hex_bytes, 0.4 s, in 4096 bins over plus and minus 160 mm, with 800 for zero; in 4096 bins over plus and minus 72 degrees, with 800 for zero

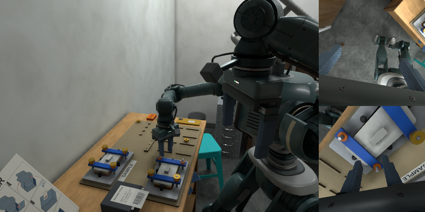R 12 530 763, -1 100 0, -76 -1 -65, 37. L 155 214 360, 0 100 0, -18 0 98, 110. Base. Camera 649, -1 39 92, 100 3 0

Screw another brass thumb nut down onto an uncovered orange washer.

3B1650776804805722AA2800800800800800800000800800800
